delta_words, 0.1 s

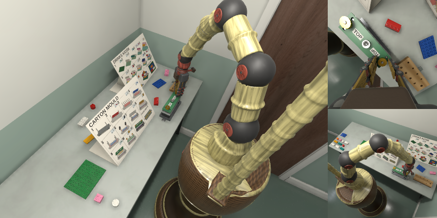R 190 883 931, 0 100 0, -43 0 90, 39. Base. Camera 993, 8 75 65, 99 -11 0

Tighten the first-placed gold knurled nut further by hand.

R left 2 up 11 near 2 ccw 1 B500500500
